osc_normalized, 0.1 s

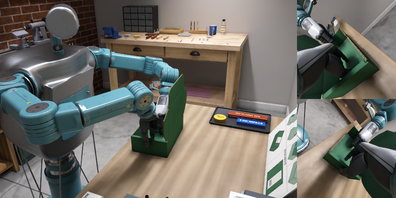R 543 -85 50, 6 -13 -99, -4 99 -14, 20, tips 15 23 124, 15 72 125, 6 44 74. L 535 58 18, 10 -1 -99, -5 100 -2, 17, tips 15 -26 124, 15 -70 126, 6 -44 74. Base. Camera 884 -814 563, -39 83 -40, 91 41 -4

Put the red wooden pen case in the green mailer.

[0.002, 0.002, -0.003, 0.000, 0.000, 0.000, 0.58, 0.000, 0.000, 0.000, 0.000, 0.000, 0.000, 0.000, 0.000, 0.000, 0.000, 0.000, 0.000, 0.000, 0.000, 0.000, 0.35, 0.000, 0.007, 0.000, 0.000, 0.000, 0.000, 0.000, 0.000, 0.000, 0.000, 0.000, 0.000]
